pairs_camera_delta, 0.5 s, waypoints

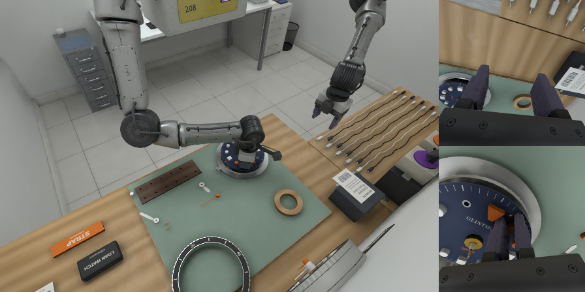R 96 63 859, -2 64 77, -19 75 -63, 12. L 374 -96 827, -2 64 77, 63 61 -49, 60. Base. Camera 756, 2 -64 -77

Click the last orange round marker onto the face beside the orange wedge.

R: position x=+0 y=-1 z=-1 rotation rx=-0.1 ry=+0.1 rz=-0.1 grip=+15 | L: position x=+0 y=-1 z=-1 | base forward=+0 left=+0 turn_left=+0.0
